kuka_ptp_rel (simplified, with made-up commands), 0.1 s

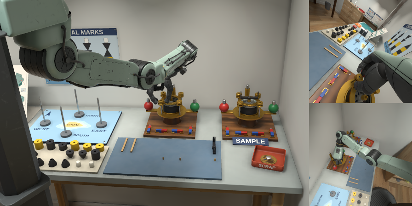R joints -5 57 36 35 -108 -109, 699 161 146, 0 0 -100, -52 85 0, 30, tips 19 31 148, 31 80 149, 8 81 149, -13 49 79. Torso joints 666. Base. Camera -397 -781 878, 66 59 -46, 64 -76 -6

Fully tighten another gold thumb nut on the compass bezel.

GRIP(26.1)
SET_thumb({thumb_x -0.3, thumb_y 2.1, thumb_z 0.0})
SET_index({index_x 0.0, index_y -2.0, index_z 0.0})
SET_middle({middle_x 0.0, middle_y -2.0, middle_z 0.0})
